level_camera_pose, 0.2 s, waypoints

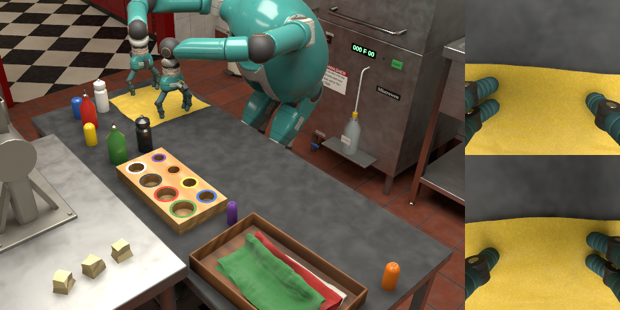R -333 885 1703, 0 100 0, 78 0 62, 81, tips 0 -50 145, 12 48 146, -12 49 147. L -204 885 1537, -1 100 0, -78 -1 -62, 81, tips 0 50 145, 12 -48 146, -12 -49 147. Base. Camera 902, 0 57 82, 100 0 0
R417721676500600500578500562081t500500500i500500500m500500500 L449721634499600500422499438081t500500500i500500500m500500500 B500500500

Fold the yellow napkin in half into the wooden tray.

R417722676500600500578500562080t500502500i500498500m500498500 L449722634499600500422499438080t500498500i500502500m500502500
